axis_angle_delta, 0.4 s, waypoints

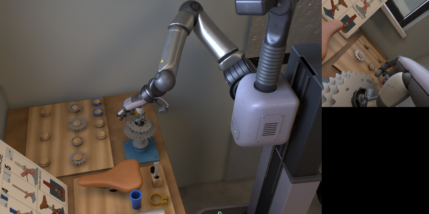R 465 -95 153, 14 0 -99, 99 -5 14, 19, tips 13 17 91, 14 60 92, 5 38 52, -8 36 47. Base. Camera 466 861 1044, -8 -75 -65, -99 12 -1

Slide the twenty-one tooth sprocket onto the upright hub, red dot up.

position: -0.1 0.0 2.7; rotation: -0.15 -0.98 0.09 0.1; gripper: 2.1; thumb: 0.0 -0.1 0.1; index: 0.0 0.1 0.0; middle: 0.0 0.0 0.3; ring: 0.0 0.0 0.2
